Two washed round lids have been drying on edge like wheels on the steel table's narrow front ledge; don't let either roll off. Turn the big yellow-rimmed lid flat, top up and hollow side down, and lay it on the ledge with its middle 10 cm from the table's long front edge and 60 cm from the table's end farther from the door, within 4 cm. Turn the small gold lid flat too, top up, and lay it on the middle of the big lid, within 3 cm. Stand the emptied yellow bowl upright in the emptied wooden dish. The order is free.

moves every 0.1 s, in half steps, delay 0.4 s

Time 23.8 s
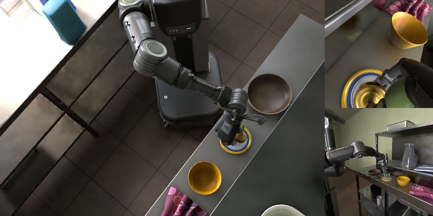C570 R532829328535593512435534432034t516523613i525572614m507576614r488546563l474544557e465756377

hold
Rt501500501
hold
hold
R498472501495494503500t500503500i500496500m500497500
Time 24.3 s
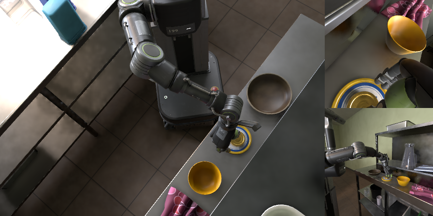C570 R528829323535593512435534432044t516519613i525578614m507581614r488546563l474544558e463757376

R495446499488486507500t500506500i500494500m500492500
R485434495481480511500t500506500i501494500m500490500
R477436492478476513500t500505500i501496500m500495500
R470448488477474516500t500505500i500498500m500496500
R465460483477472516500t500503500m500499500e464468509
R462470483477472516500t500505499i500497500m500497500e461474509
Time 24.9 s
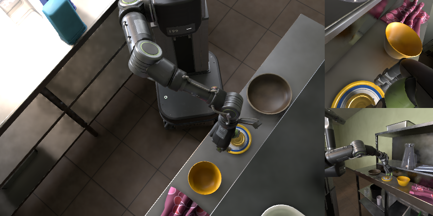C570 R527824323533594510438530428039t516521614i525574614m507578614r488546563l474544558e462754377

R463476484476472514500t500503500i500499500m500499500
R464482486474472515500
R467488487475472517500i500501500
R470496488475474517500
R472502488476474514500
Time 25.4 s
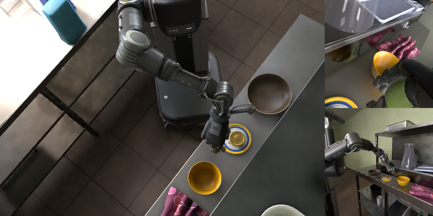C570 R519811319520598496455506411026t516528613i526570614m507571614r488546563l474544558e454744380

R471504489476474514500
R470504488477472516500e471494505
R470512488477474516500
R471520487478476513500
R476524491483480510500
